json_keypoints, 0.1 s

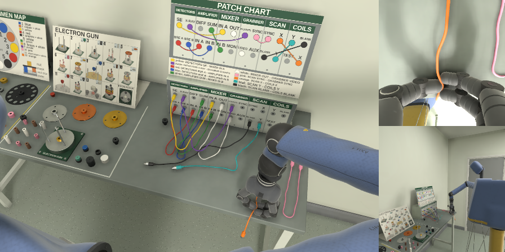R 550 -390 855, -5 1 -100, -16 -99 0, 0, tips 0 -11 159, 15 6 161, -15 7 160. Base. Camera 24 -310 1843, 63 19 -75, 29 -96 0
{"arm": {"points": [556.1, -391.3, 975.1, 551.7, -380.1, 855.3, 548.6, -399.9, 855.2], "thumb": [0.0, -10.7, 158.9], "index": [15.2, 6.2, 160.7], "middle": [-15.2, 7.0, 160.2]}, "base": [0.0, 0.0, 0.000]}

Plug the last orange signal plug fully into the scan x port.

{"arm": {"points": [556.9, -391.0, 982.6, 552.6, -379.5, 862.7, 549.4, -399.7, 862.7], "thumb": [0.0, -6.0, 156.5], "index": [15.2, 1.2, 157.9], "middle": [-15.2, 2.4, 157.7]}, "base": [0.1, 0.0, 0.000]}
